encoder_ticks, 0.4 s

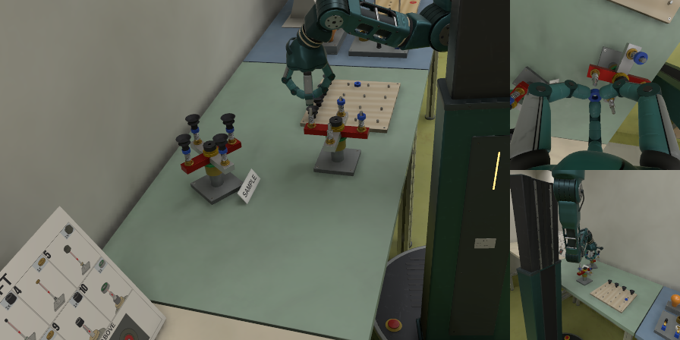R joints -108 12 106 -27 -87 -140, 2 397 179, 0 0 -100, -46 -89 0, 15, tips 0 -16 136, 14 8 136, -13 8 136. Torso joints 813. Base. Camera -1213 316 877, 79 15 -59, 10 -99 -12
816,2180,3252,1737,1055,450,15,0,-16,136,14,8,136,-13,8,136,813,0,0,2048

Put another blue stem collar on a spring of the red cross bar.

818,2166,3216,1736,1100,472,1,0,-14,135,10,4,134,-9,4,133,813,0,0,2048
